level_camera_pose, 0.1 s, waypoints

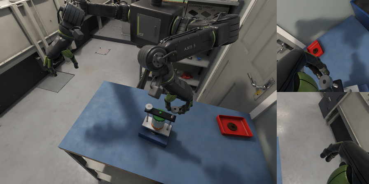R -312 369 466, 0 100 1, -85 1 -53, 75, tips 15 2 125, 24 92 126, 6 91 126, -10 40 66, -22 39 59. L 146 397 282, 1 100 1, -99 1 16, 23, tips 15 -26 125, 24 -63 126, 6 -64 125, -10 -42 56, -22 -42 51. Base. Camera 639, 2 74 67, 100 -2 0
R422592367500600501415501447075t500500500i500500500m500500500r500500500l500500500 L536599320501600501401501516023t500500500i500500500m500500500r500500500l500500500 B500500500

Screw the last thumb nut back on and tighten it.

R422592367500600502415501447075m500501500 L536599321501600500401501516009t501490498i499505499m501503499r500500501l500500501
